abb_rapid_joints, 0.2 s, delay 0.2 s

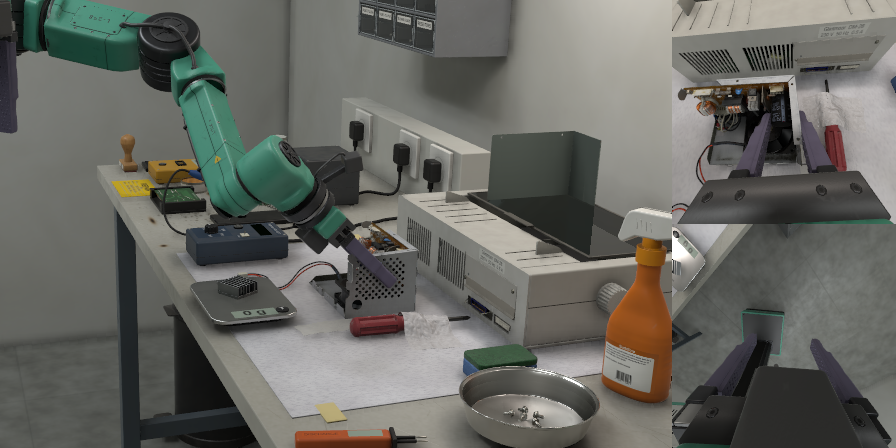R joints 120 59 -96 104 -70 106 -134, 370 -181 1106, 0 0 -100, 0 -100 0, 80. L joints 84 24 -122 67 49 -67 -65, 657 265 858, 48 52 -70, 73 -68 0, 36. Torso joints 752. Camera 1148 -1000 1327, -39 88 -28, 91 41 3
T_ROB_R: MoveAbsJ [120.4,59.5,-96.0,103.7,-69.8,105.7,-133.7], vmax, fine, tool0;
T_ROB_R: g_MoveTo 80.0;
T_ROB_L: MoveAbsJ [84.5,23.7,-121.9,67.4,48.6,-67.1,-65.3], vmax, fine, tool0;
T_ROB_L: g_MoveTo 36.3;
Set_torso [752.3];

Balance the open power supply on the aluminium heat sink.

T_ROB_R: MoveAbsJ [120.6,59.9,-95.9,104.2,-69.7,105.8,-133.5], vmax, fine, tool0;
T_ROB_L: MoveAbsJ [88.3,27.5,-120.3,75.6,48.3,-71.4,-64.7], vmax, fine, tool0;
T_ROB_L: g_MoveTo 0.0;
